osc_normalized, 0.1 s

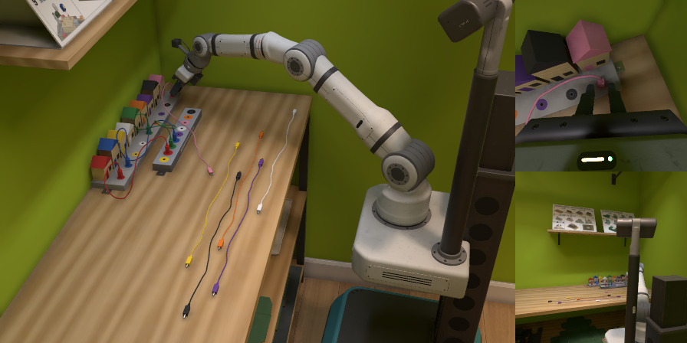R 844 -292 50, 56 -10 -82, -18 -98 0, 22. Base. Camera 44 1519 1080, 23 -79 -57, -96 -27 -1

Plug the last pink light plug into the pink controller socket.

[-0.086, 0.014, 0.120, 0.004, 0.001, -0.002, 0.60, 0.000, 0.000, 0.000]
